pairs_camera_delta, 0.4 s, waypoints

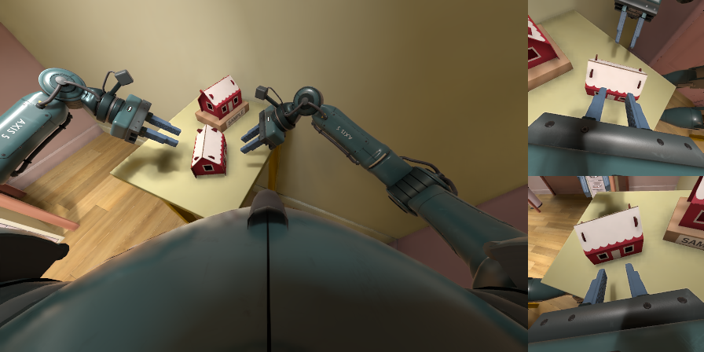R -55 -95 522, -77 38 52, -3 -83 56, 34. L -244 -107 479, 74 32 59, 11 81 -57, 34. Base. Camera 450, 0 -56 -83

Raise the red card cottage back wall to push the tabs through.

R: position x=+45 y=-19 z=-24 rotation rx=+0.0 ry=-0.3 rz=-0.4 grip=+36 | L: position x=-45 y=-10 z=-20 rotation rx=+0.0 ry=+0.0 rz=+0.1 grip=+36 | base forward=+0 left=+0 turn_left=+0.0
